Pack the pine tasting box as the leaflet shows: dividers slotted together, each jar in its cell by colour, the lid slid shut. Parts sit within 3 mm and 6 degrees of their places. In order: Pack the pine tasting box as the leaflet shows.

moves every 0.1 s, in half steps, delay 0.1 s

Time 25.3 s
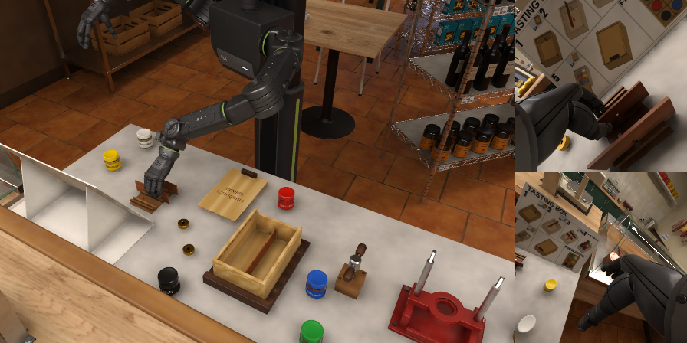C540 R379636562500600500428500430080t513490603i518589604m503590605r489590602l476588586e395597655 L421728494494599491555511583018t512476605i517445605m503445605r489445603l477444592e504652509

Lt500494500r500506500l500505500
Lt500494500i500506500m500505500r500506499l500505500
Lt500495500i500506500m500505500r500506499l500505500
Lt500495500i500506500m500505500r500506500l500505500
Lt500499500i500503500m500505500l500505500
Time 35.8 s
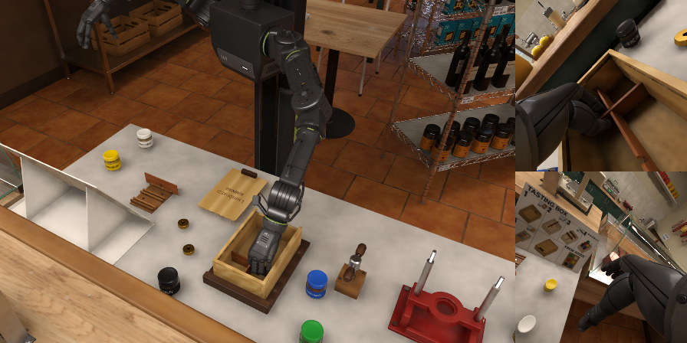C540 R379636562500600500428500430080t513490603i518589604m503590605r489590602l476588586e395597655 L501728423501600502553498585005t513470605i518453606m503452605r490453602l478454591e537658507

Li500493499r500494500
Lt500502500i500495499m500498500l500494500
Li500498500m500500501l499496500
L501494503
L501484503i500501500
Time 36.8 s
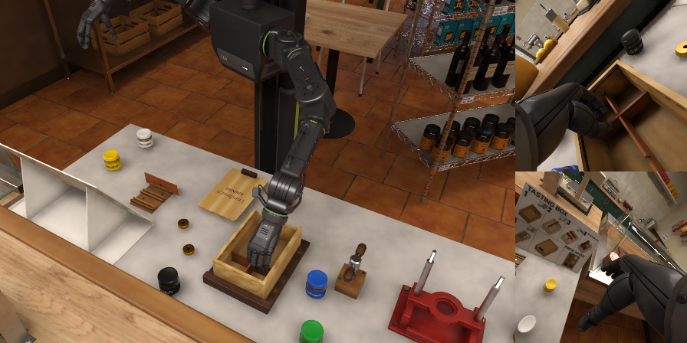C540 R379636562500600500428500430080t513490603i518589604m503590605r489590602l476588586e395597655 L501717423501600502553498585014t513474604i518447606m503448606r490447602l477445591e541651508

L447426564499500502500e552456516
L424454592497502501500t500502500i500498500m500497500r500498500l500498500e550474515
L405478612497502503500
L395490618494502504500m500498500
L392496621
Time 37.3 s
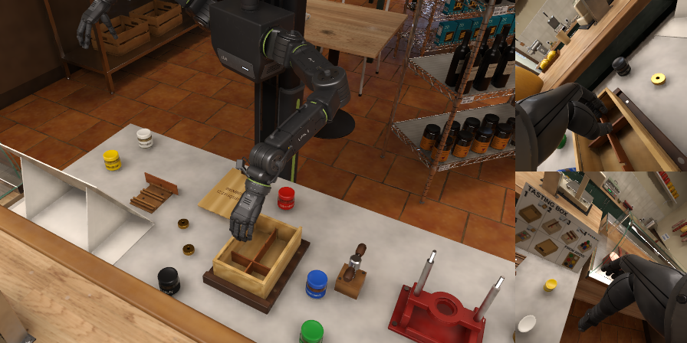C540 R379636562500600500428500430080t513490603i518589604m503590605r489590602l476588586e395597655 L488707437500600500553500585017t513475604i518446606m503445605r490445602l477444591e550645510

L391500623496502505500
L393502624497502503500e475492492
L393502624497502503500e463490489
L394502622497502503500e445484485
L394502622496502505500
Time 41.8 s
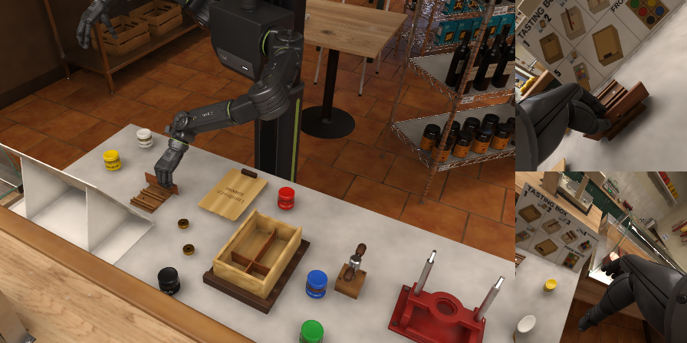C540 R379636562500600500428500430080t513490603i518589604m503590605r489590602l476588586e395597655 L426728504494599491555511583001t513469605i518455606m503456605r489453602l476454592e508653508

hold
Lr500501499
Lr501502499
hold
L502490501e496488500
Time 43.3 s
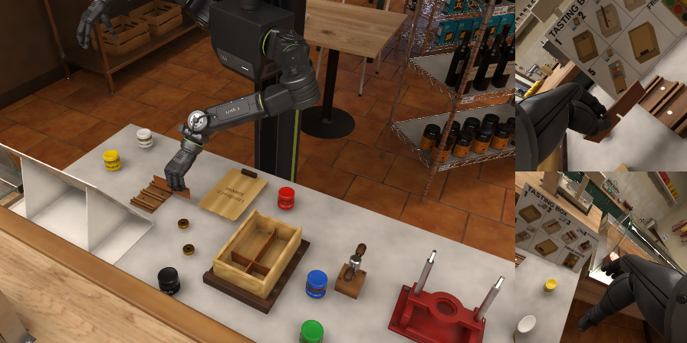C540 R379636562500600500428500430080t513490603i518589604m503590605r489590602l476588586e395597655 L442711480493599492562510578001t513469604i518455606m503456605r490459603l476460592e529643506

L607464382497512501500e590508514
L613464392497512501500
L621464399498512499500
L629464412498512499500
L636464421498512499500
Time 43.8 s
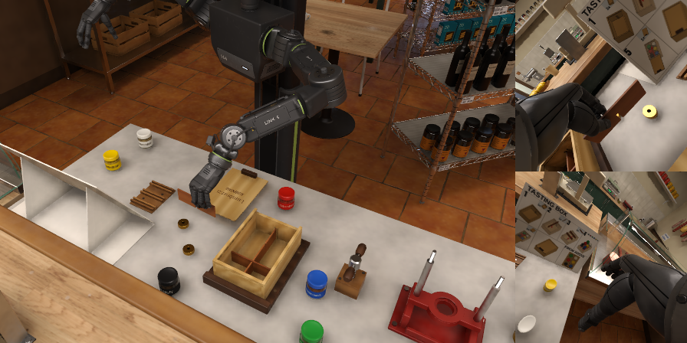C540 R379636562500600500428500430080t513490603i518589604m503590605r489590602l476588586e395597655 L464705457492599492568511572001t513469604i518455606m503456605r490459603l476460592e547644509

L641464430500512500500
L644468437500512500500
L644474442500512500500
L642482447498512499500
L624500455498512499500
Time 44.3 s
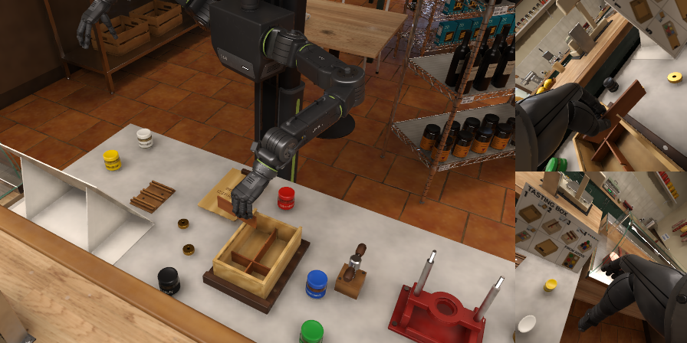C540 R379636562500600500428500430080t513490603i518589604m503590605r489590602l476588586e395597655 L496698441491599493574511566001t513469604i518455606m503456605r490459603l476460592e564647517

L595522466
L561538480498506499500
L530542491
L512532498
L504518502
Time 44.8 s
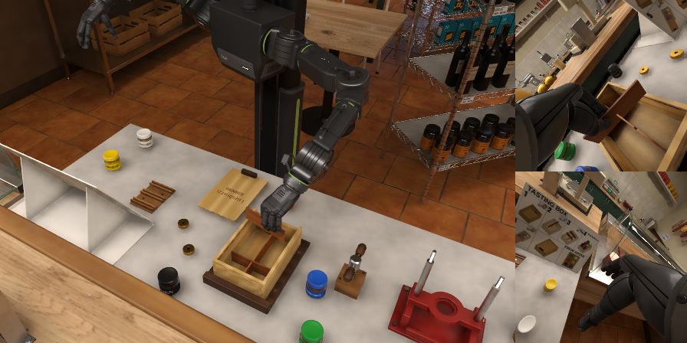C540 R379636562500600500428500430080t513490603i518589604m503590605r489590602l476588586e395597655 L509704437491599493577511563001t513469604i518455606m503456605r490459603l476460592e566649518

hold
hold
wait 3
L498496504
L496496505
hold
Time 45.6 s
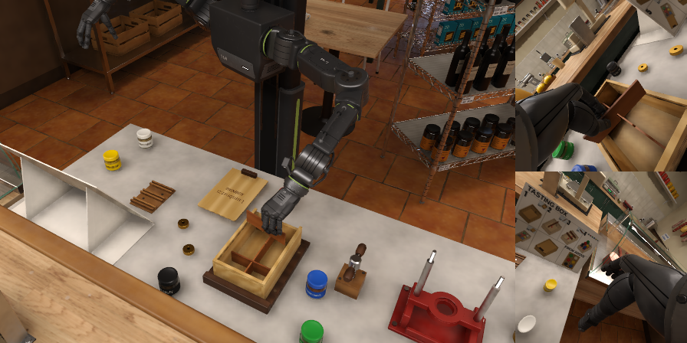C540 R379636562500600500428500430080t513490603i518589604m503590605r489590602l476588586e395597655 L509706437491599493577511563001t513469604i518455606m503456605r490459603l476460592e566650518

hold
hold
hold
L501510503502512501500
L501522503504520502500
L501532503504514502500
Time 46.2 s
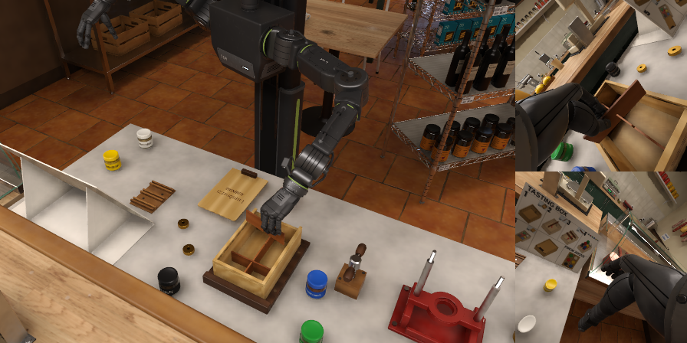C540 R379636562500600500428500430080t513490603i518589604m503590605r489590602l476588586e395597655 L508706437491599493579511561001t513469604i518455606m503456605r490459603l476460592e565650517

L503536503502496501500
L504532506501476498500
L505528509500462500500
L504522510500458500500t499496499
L503516508499462502500
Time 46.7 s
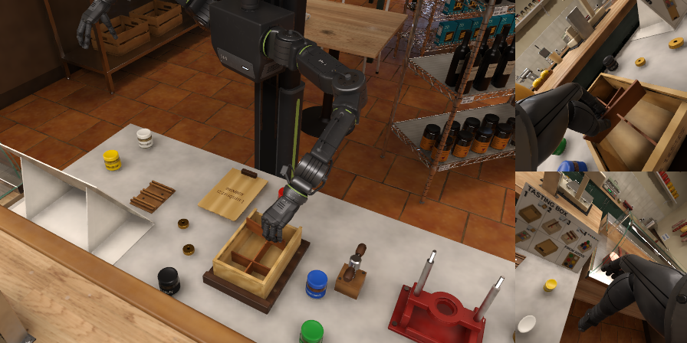C540 R379636562500600500428500430080t513490603i518589604m503590605r489590602l476588586e395597655 L509713437492599494573510567001t513469604i518455606m503456605r490459603l476460592e564651517

L501510507
L500508504500488500500
hold
hold
hold
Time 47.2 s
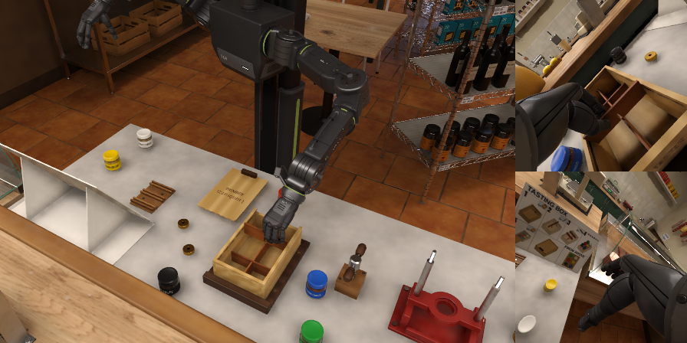C540 R379636562500600500428500430080t513490603i518589604m503590605r489590602l476588586e395597655 L509716438492599493563510577001t512470604i518455606m503456605r490459603l476460592e566651518

hold
L499500502500498500500
L499504502501496498500
L499508502
L499510502
L501512503
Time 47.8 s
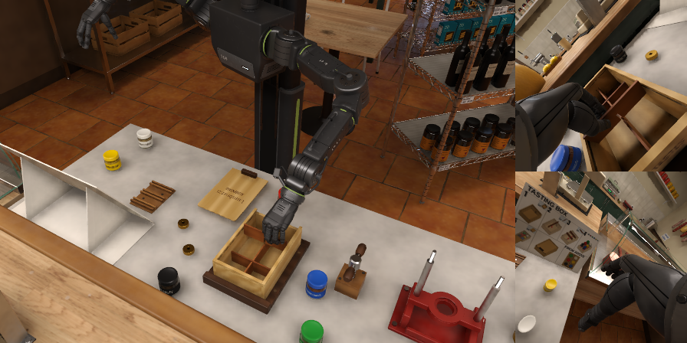C540 R379636562500600500428500430080t513490603i518589604m503590605r489590602l476588586e395597655 L509717438493600494562509578001t512470604i518455606m503456605r490459603l476460592e566651518

L501516503
L500518504
L498516504
L499514502
L499510502
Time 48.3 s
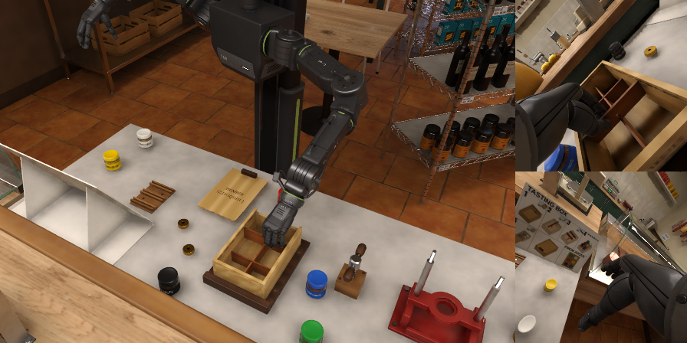C540 R379636562500600500428500430080t513490603i518589604m503590605r489590602l476588586e395597655 L509720438493600494562509578001t512470604i518455606m503456605r490459603l476460592e564652517

L499506502
L499502502
L499502502
hold
L500500504
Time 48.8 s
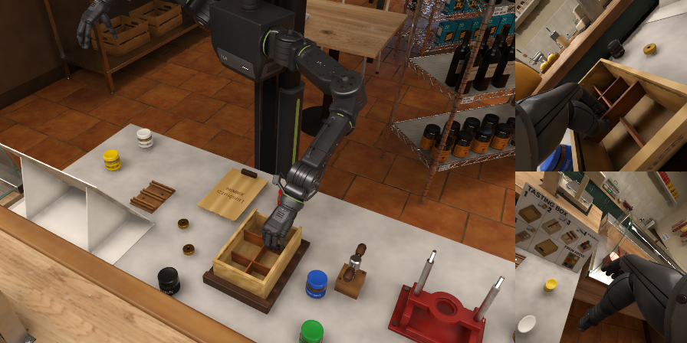C540 R379636562500600500428500430080t513490603i518589604m503590605r489590602l476588586e395597655 L509722437493600494562509578001t512470604i518455606m503456605r490459603l476460592e563652516

L502500505
L503500508
hold
L500498504
L499500502
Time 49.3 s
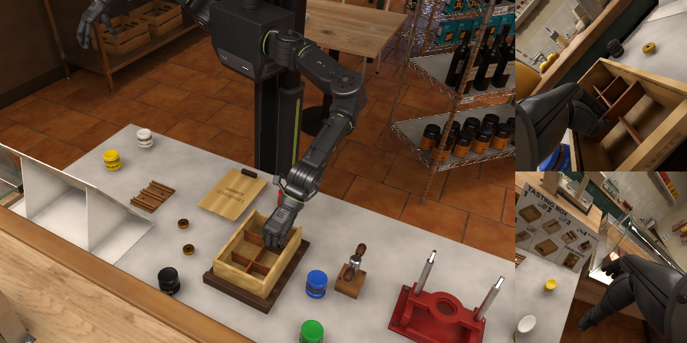C540 R379636562500600500428500430080t513490603i518589604m503590605r489590602l476588586e395597655 L510723438493600494562509578001t512470604i518455606m503456605r490459603l476460592e564652517

hold
L497502501
L499500502
L499500502
hold
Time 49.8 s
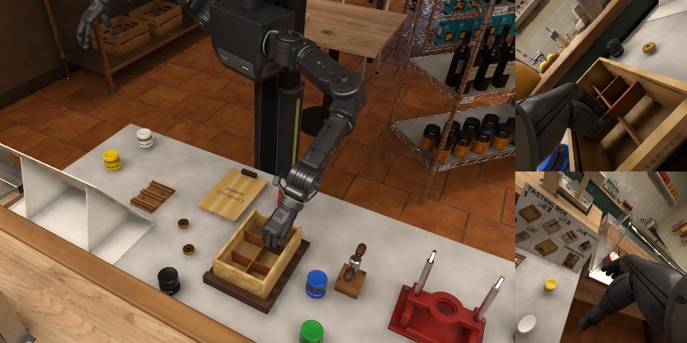C540 R379636562500600500428500430080t513490603i518589604m503590605r489590602l476588586e395597655 L509723438493600494562509578001t512470604i518455606m503456605r490459603l476460592e563652516

hold
hold
L501506503
L501514503
L501520503
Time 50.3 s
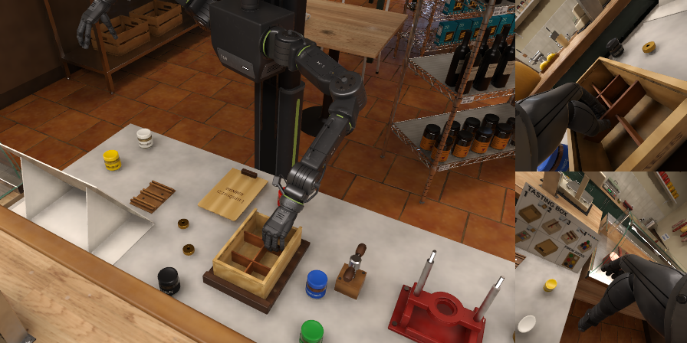C540 R379636562500600500428500430080t513490603i518589604m503590605r489590602l476588586e395597655 L509724438493600494562509578001t512470604i518455606m503456605r490459603l476460592e563653516

L499518502
hold
L498504504
L500500504
hold
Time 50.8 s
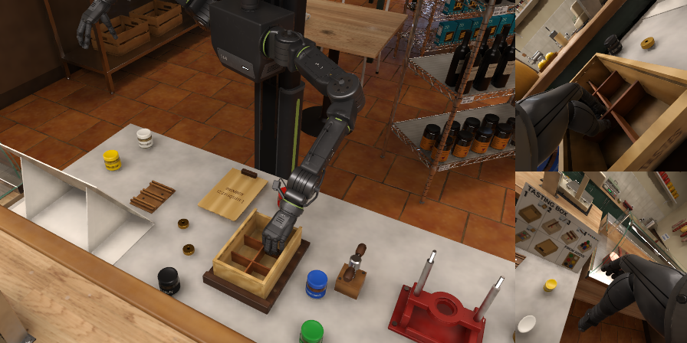C540 R379636562500600500428500430080t513490603i518589604m503590605r489590602l476588586e395597655 L509727437493600494562509578001t512470604i518455606m503456605r490459603l476460592e562653516

hold
hold
hold
Lt500498499i500502499r500501500
Lt499500500i500500501r500500501
Lt500501500i500499500m500499500r500499500l500499500
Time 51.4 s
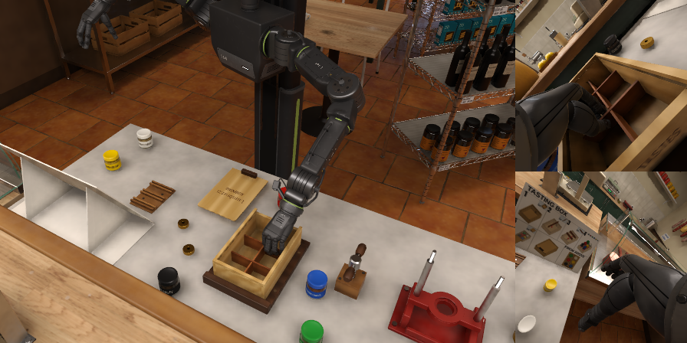C540 R379636562500600500428500430080t513490603i518589604m503590605r489590602l476588586e395597655 L509727438493600494562509578002t512470604i518455606m503456605r490459603l476460592e562653516

Lt500502500i500498500m500498500r500497500l500498500
Lt500502500i500498500m500497500r500497499l500497500
Lt500503500i500497500m500496500r500497500l500496500
Lt500503500i500493499m500494500r500493500l500491500
Lt500501500i500494499m500495500r500493499l500489500
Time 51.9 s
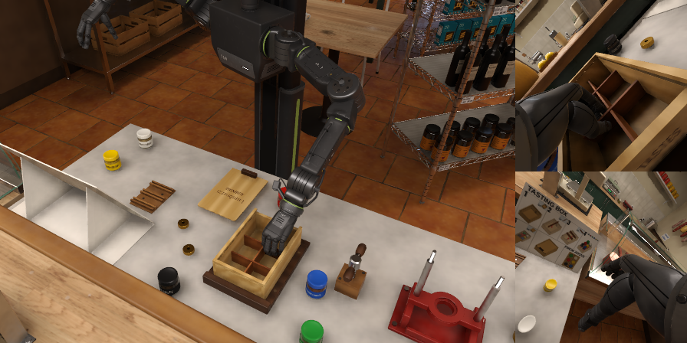C540 R379636562500600500428500430080t513490603i518589604m503590605r489590602l476588586e395597655 L509727438493600494562509578010t512474604i518451606m503451605r490454603l477454592e562653516

Li500496500m500496501r500493499l500492500
Lr500495500l500496500
L499490502l500498500
L499476502i500501500
L499454502
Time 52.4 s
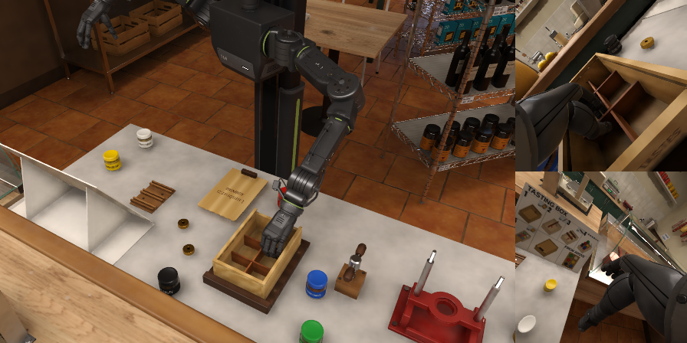C540 R379636562500600500428500430080t513490603i518589604m503590605r489590602l476588586e395597655 L509727438493600494562509578014t512474604i518447606m503447605r490447602l477445592e562653516

L500430504
L492410509
L476398520
L450410540500502500500
L417436562501504498500
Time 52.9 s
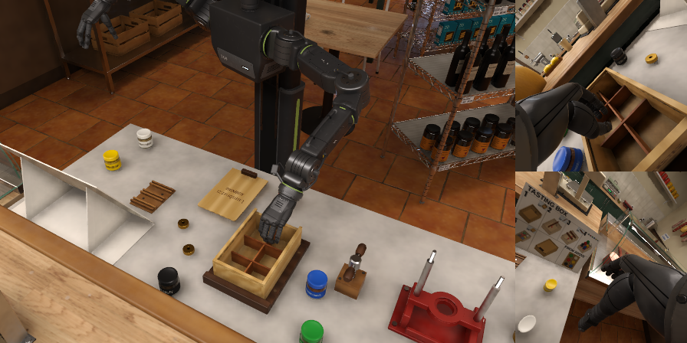C540 R379636562500600500428500430080t513490603i518589604m503590605r489590602l476588586e395597655 L507712439493600493562509578014t512474604i518448605m503447605r490447602l477445592e566651518

Re499502497 L391466582503506499500t500505500i500495500m500495500r500495500l500495500e486486492
L376484591503506499500t500511500i500489500m500489500r500491500l500490500e472484484
L370492595503506499500t500516500i500485500m500485500r500486500l500487500e460482476
L372494597501506498500t500517500i500483500m500483500r500484500l500485500e449482472
L372496597503508499500t500515500i500486500m500486500r500487500l501488499
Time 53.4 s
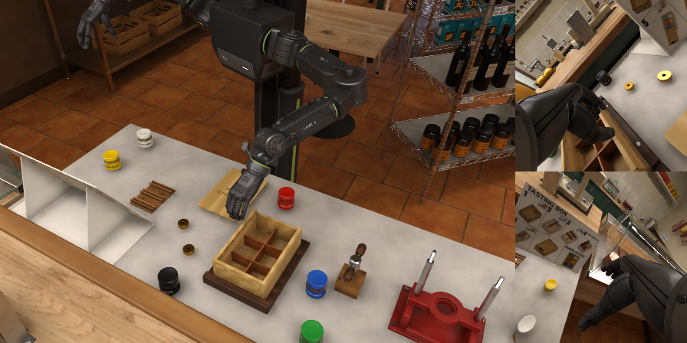C540 R379636562500600500428500430080t513490603i518589604m503590605r489590602l476588586e395597655 L482706457494600495565508576045t512489605i518432606m503432606r490432602l476430592e562647516

L372498597503508499500r500490500
L372498597503508499500l500496499
L369498598503506499500e407482467
L369496598503506499500e393476470
L370496597501506498500
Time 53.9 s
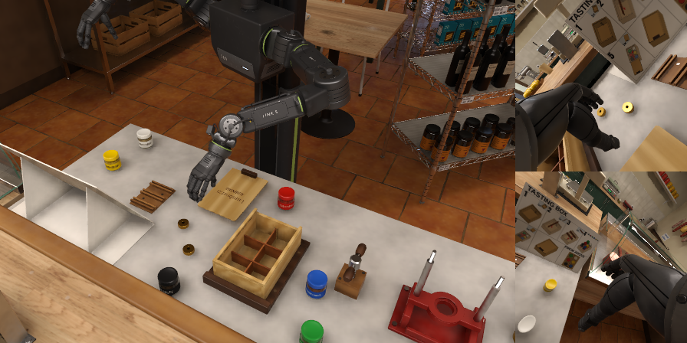C540 R379636562500600500428500430080t513490603i518589604m503590605r489590602l476588586e395597655 L456706476496600496568506573063t512499605i518424606m503423606r489422602l477421590e546644509

L372496597501508498500
L372498597501508498500
L372498597503506499500e367490496
L372498596503506499500e363490505
L372498597503506499500e361492515
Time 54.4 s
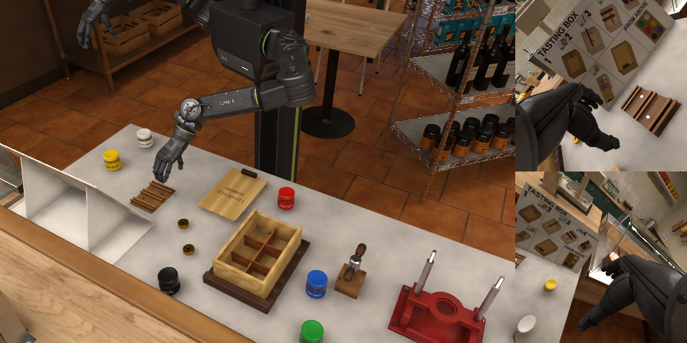C540 R379636562500600500428500430080t513490603i518589604m503590605r489590602l476588586e395598655 L432706493497600498571504570063t512499605i518424606m503423606r490422602l477421590e526642506

L372498597501506498500e363496524
L372498597500506500500e361504534
L372498596500508500500e364510544
L372498596500508500500e368510555
L372498596503508499500e370512566
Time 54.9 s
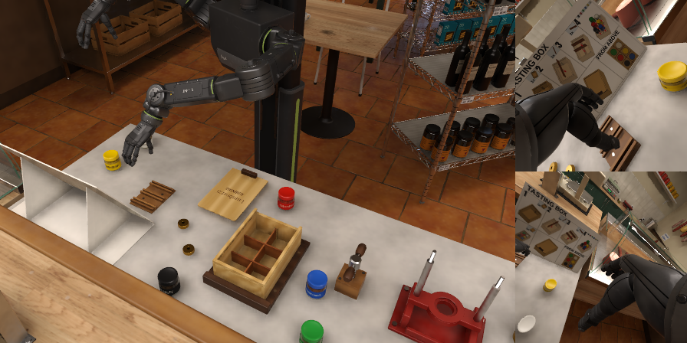C540 R379636562500600500428500430080t513490603i518589604m503590605r489590602l476588586e395597655 L406706512499600499574502567063t512499605i518423606m503423606r490422602l477421590e498641511

L375500595
L381504591500506500500
L395512579500506500500
L416524564
L443530543
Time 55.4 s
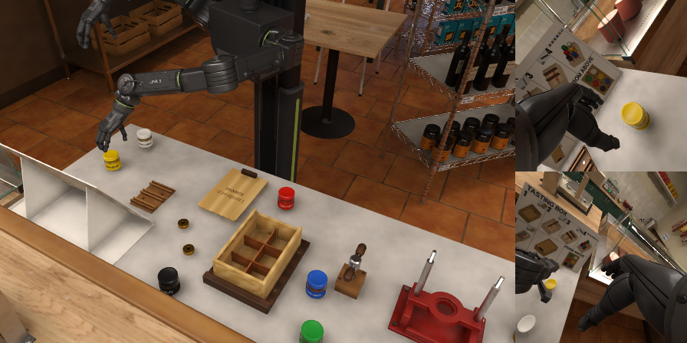C540 R379636562500600500428500430080t513490603i518589604m503590605r489590602l476588586e395598655 L380708531501600500577499563063t512499605i518423606m503423606r489422602l477421590e470646529

L471534522
L491530507
hold
hold
hold
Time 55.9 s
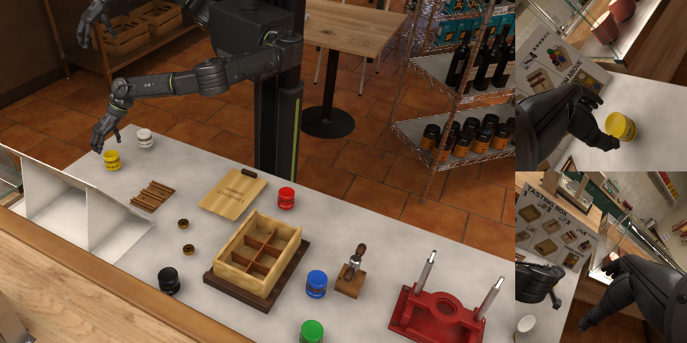C540 R379636562500600500428500430080t513490603i518589604m503590605r489590602l476588586e395598655 L375713534500600500578500563063t512499605i518423606m503423606r489422602l477421590e466650533

hold
hold
hold
L504498500
L508500497
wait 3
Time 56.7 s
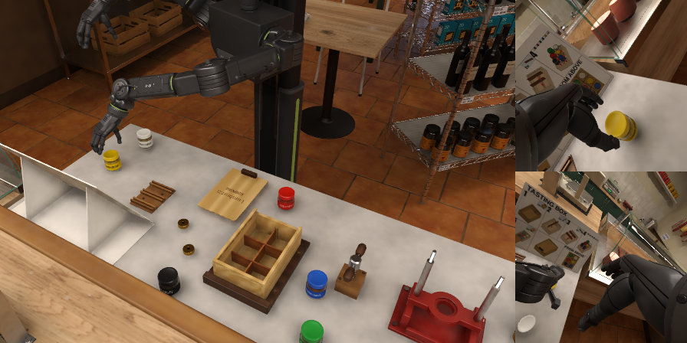C540 R379636562500600500428500430080t513490603i518589604m503590605r489590602l476588586e395598655 L376713533500600500578500563063t512499605i518423606m503423606r489422602l477421590e467650532

hold
Li500499500
Lt500502500i499497500m500506499r500503500
Lt500506500i497493500m501526489r500520495l501510502
Lt501509499i496490499m501535473r501539478l504533497
Lt501509499i497492498m502530463r502536463l506545477
Lm501514473r501521464l504531461
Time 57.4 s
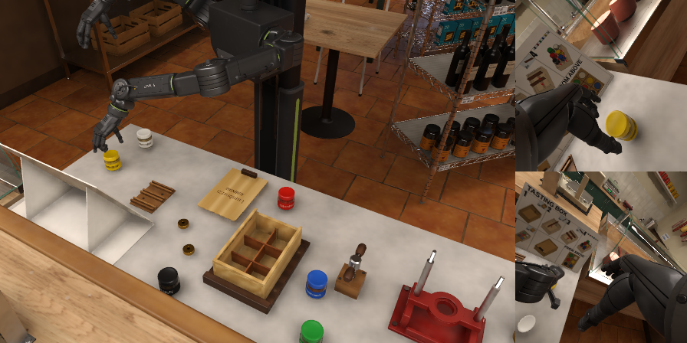C540 R379636562500600500428500430080t513490603i518589604m503590605r489590602l476588586e395598655 L376713533500600500578500563059t513506604i514414605m504455586r491455588l480446591e467650532

Li499498499l501512467
Lm500501494l500500485
L502498501m500500496l500499494
Lt500498501i500502501r500500496
L502506501t500491501i500510502e496498505
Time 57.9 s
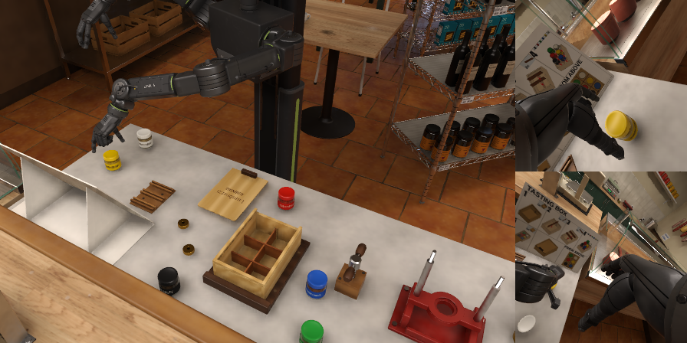C540 R379636562500600500428500430080t513490603i518589604m503590605r489590602l476588586e395598655 L376713533500600500578500563060t513510603i513411604m505463563r492467558l482468551e467650532

L503518499t500490501
L504532500t500491500
L504542500t500497501i499500500
L504544502500502500500t500501500i500505500m500500499r500499499l500500499
L502538501t500505499i500502500r500499500
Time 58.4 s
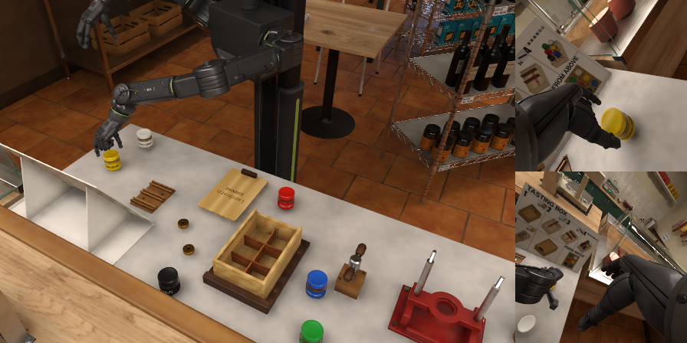C540 R379636562500600500428500430080t513490603i518589604m503590605r489590602l476588586e395598655 L376718533500600500578500563045t513499606i513421606m505463563r492467556l482468550e466652533

L502526501t500500499
Lt500499499
L504504500t500498499m500500501
Lt499500500i500501500
Lt500495501i500506500m500500499r500500499
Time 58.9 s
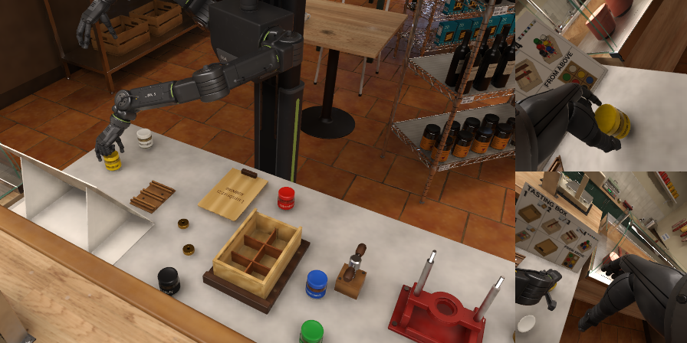C540 R379636562500600500428500430080t513490603i518589604m503590605r489590602l476588586e395598655 L376723533500600500578500562045t513500605i513423606m505463562r492466556l482468550e466655534

Lt500497500i500501500m501500500r500501500
Lt500492500i500505500m500501500
Lt500492499i500509499m500500501
Lt500491500
Lt500491500i500499500
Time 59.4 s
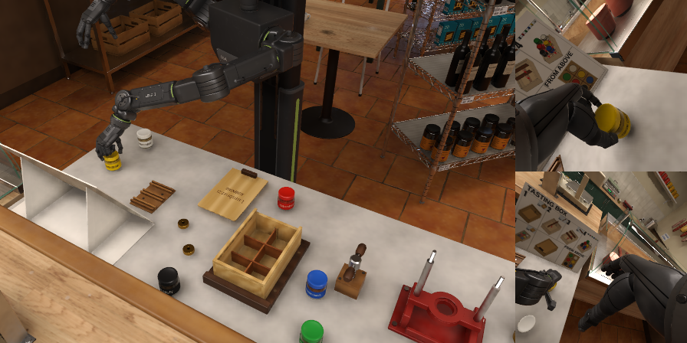C540 R379636562500600500428500430080t513490603i518589604m503590605r489590602l476588586e395598655 L376723533500600500578500562031t513491605i513432605m505464563r492467556l482468550e466655533

Lt500499500i500503500m500500499
Lt500495500i500509500m500500497r500500498l500499499
Lt501493499i501515498l501500498
Lt501491499i501512499m500500497r500500497l501499498
Lt500488498i501513498m500500497l501499498
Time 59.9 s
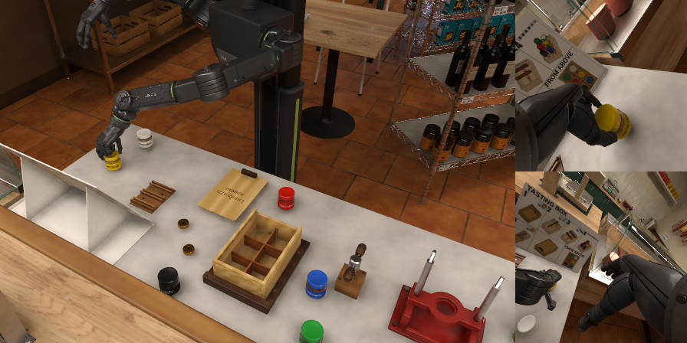C540 R379636562500600500428500430080t513490603i518589604m503590605r489590602l476588586e395598655 L376723533500600500578500562030t513491605i513433605m505463559r492467553l482467548e466655533

Lt500487499r500500498l500500498
Lm500500497r500500498l500500498
Lr500500498l500500498
hold
Lm500500498r500500498l500499498
L502494501
L502480501
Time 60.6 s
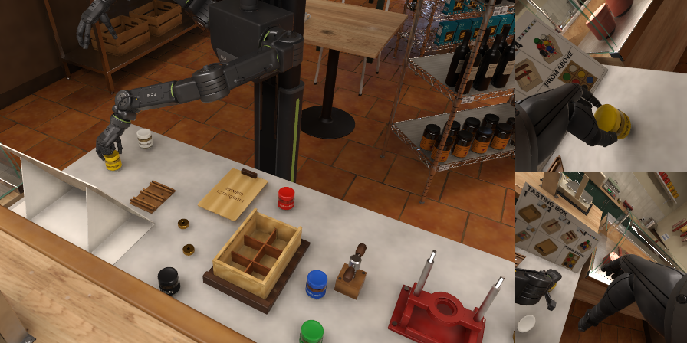C540 R379636562500600500428500430080t513490603i518589604m503590605r489590602l476588586e395598655 L376723533500600500578500562030t513491605i512433605m505463555r492467550l482466544e466655533

L508464497m500499498r500499499l500499499
L526446481
Re500500496 L551440461e547456451
L582444435500498500500e574452429
L605454417r500499499e595458419
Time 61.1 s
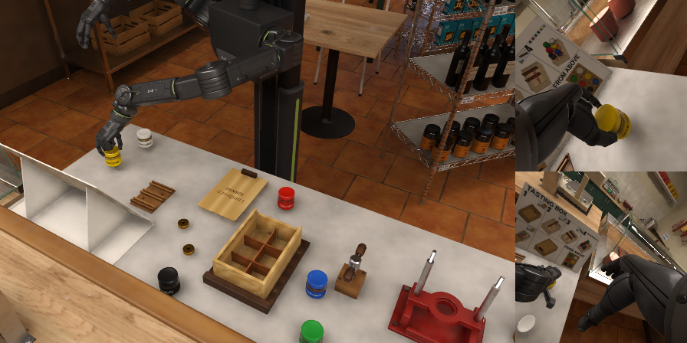C540 R379636562500600500428500430080t513490603i518589604m503590605r489590602l476588586e395597655 L380715529500600499578500562031t513491605i512433605m505462553r492466548l482465543e472649526

L619464405e613466418
L625470401e621470425
L626474399e623478435
L627476400501498498500r499499499e628480446
L627476400e627482456
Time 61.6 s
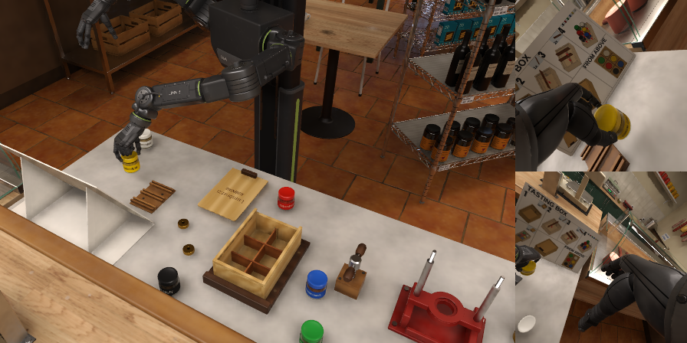C540 R379636562500600500428500430080t513490603i518589604m503590605r489590602l476588586e395597655 L401709512499600499578501563031t513491605i512433605m505462553r492465547l482465543e492643514

L626476399e630486466
L625474401e626492475
L625476401e620498484
L625476401501498498500e621496493
L625476401e611500500
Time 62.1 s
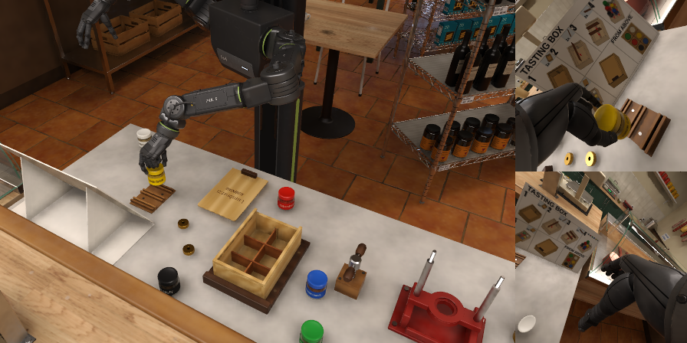C540 R379636562500600500428500430080t513490603i518589604m503590605r489590602l476588586e395597655 L426704492500600500577500564031t513491605i512433605m505462553r491464547l482465543e518641507

L625474401e604502505
L625476401e602508511
L623476400500498500500e590508514
L622476402
L622474402
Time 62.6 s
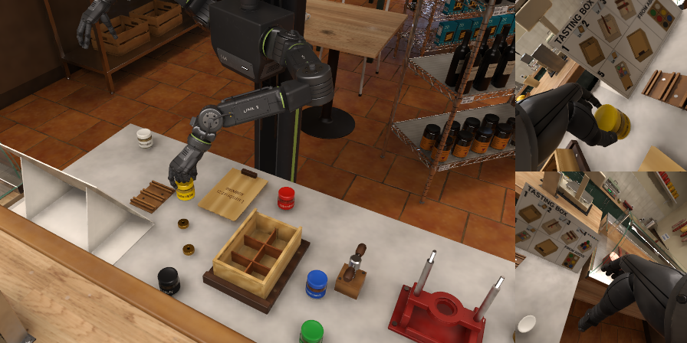C540 R379636562500600500428500430080t513490603i518589604m503590605r489590602l476588586e395597655 L454700470500600500577500564031t513491605i512433605m505462553r491464547l482465543e544642509

L622474402
L622474402498498499500
L621478404
L618482407
L611488413e511502505
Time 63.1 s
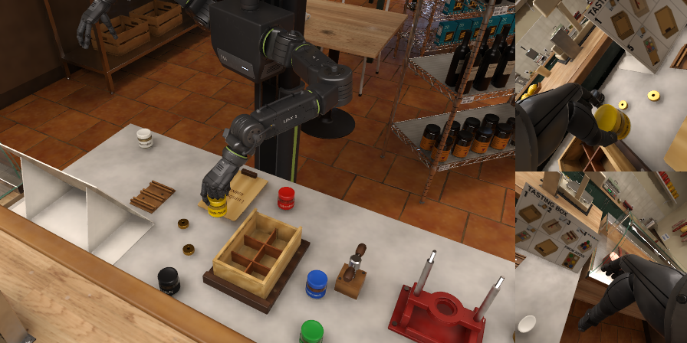C540 R379636562500600500428500430080t513490603i518589604m503590605r489590602l476588586e395597655 L478695449500600500576500565031t513491605i512433605m505462553r491464547l482465543e554645512

L592500428498498499500
L568514447
L541524470
L521528487
L507520499
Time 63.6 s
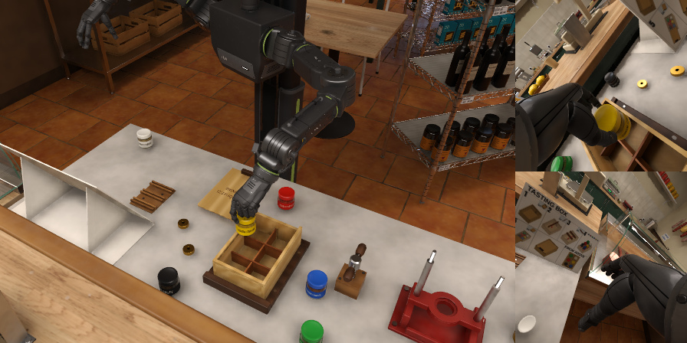C540 R379636562500600500428500430080t513490603i518589604m503590605r489590602l476588586e395597655 L494697437500600500576500566031t513491605i512433605m505462553r491464547l482465543e555646512

hold
hold
hold
hold
hold
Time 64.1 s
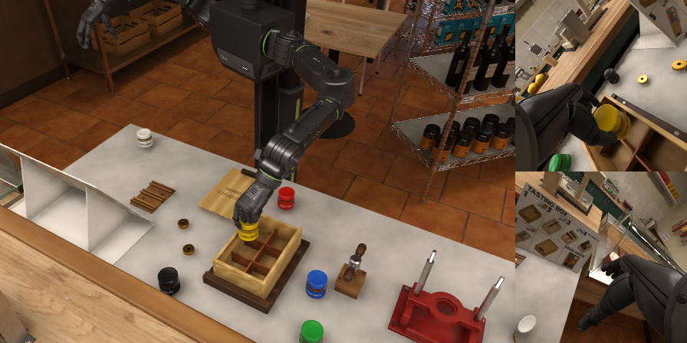C540 R379636562500600500428500430080t513490603i518589604m503590605r489590602l476588586e395597655 L494700436500600500575500566031t513491605i512433605m505462553r491464547l482465543e555646512

L498496504
L496494505
L495494507
hold
hold
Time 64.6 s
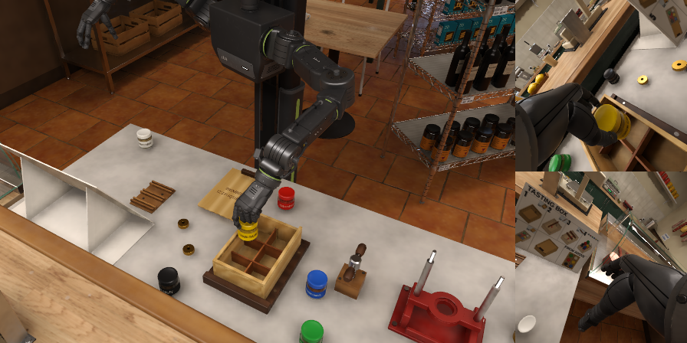C540 R379636562500600500428500430080t513490603i518589604m503590605r489590602l476588586e395597655 L494700437500600500575500566031t513491605i512433605m505462553r491464547l482465543e555646512

hold
L501512503503500499500
L501530503
L501556503503500499500
L501572503
